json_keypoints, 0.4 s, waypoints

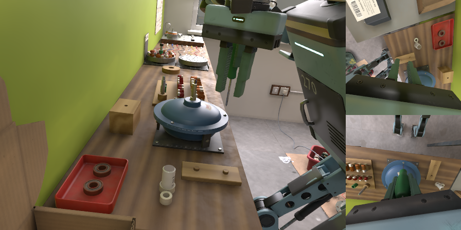R 342 -34 238, -1 1 -100, -34 94 1, 27. L 399 268 258, 1 -1 -100, 87 -50 1, 22. Base. Camera 484 689 387, 1 -91 -42, -99 -5 9
{"right": {"points": [342.5, -34.9, 358.3, 349.6, -56.3, 238.1, 333.8, -12.2, 238.4]}, "left": {"points": [398.0, 268.5, 377.7, 417.3, 257.2, 258.0, 381.2, 278.0, 257.5]}, "base": [0.0, 0.0, 0.000]}

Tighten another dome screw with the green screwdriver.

{"right": {"points": [341.2, -34.6, 334.4, 342.9, -43.6, 214.3, 338.2, -24.2, 214.4]}, "left": {"points": [397.7, 268.6, 377.9, 417.1, 257.2, 258.2, 381.0, 278.1, 257.6]}}
